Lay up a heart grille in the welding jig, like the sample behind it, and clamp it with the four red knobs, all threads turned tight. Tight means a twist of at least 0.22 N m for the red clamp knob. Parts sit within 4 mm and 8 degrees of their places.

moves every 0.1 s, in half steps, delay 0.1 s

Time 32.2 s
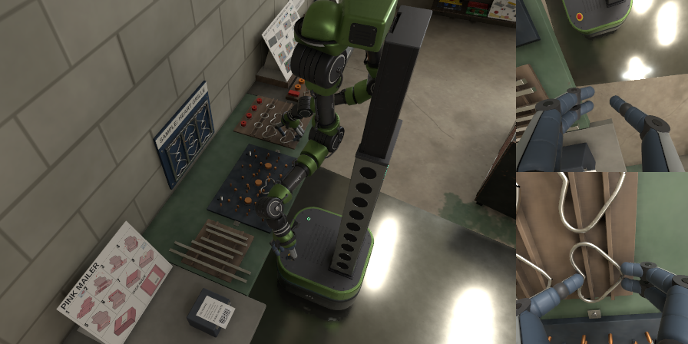C550 R527849597500600500591500458046t500468630i512531631m488532631e614748572 L511824422500600500571500429021t500520646i512481647m488481647e552751500

Rt500499499i500500499m500500499
Rt500501500i500499500m500499500
Rt500502500i500498500m500498500
hold
Rt500504499i500497499m500497499
Ri500497499m500496499
Rt500504499
hold
Rt500504499i500497499
hold
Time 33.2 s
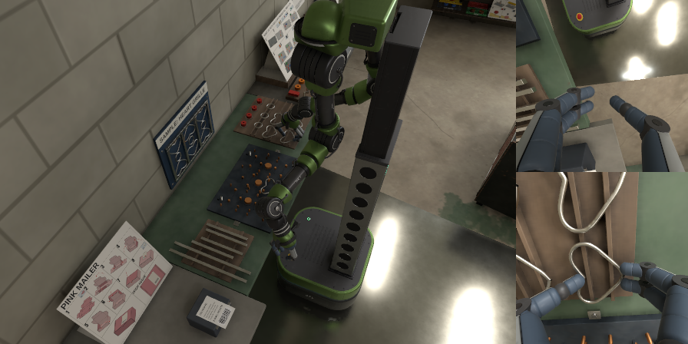C550 R527849597499600500591501458044t500470629i512530631m488531631e614748572 L511824422500600500571500429021t500520646i512481647m488481647e552751500

Rt500505498i500495498m500495498
hold
R500502500t500506498m500494498
R500500500
R500496500t500508497i500494498m500494498
R500488500
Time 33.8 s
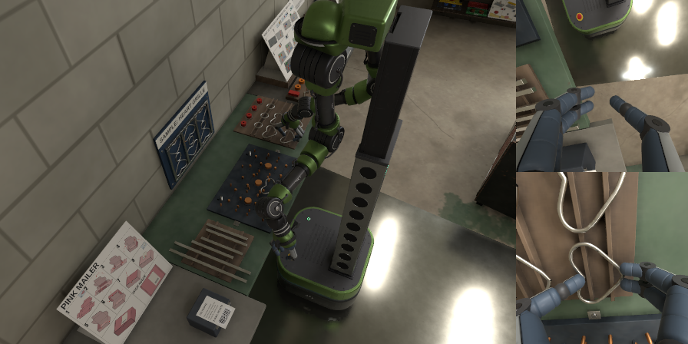C550 R527849597499600500591501458043t500470629i512530630m488530630e614748572 L511824422500600500571500429021t500520646i512481647m488481647e552751500

R496474495t500509497i500493498m500493498
R487460486
R470458468501500497500t500510496i500492498m500492498
R450466448498500496500
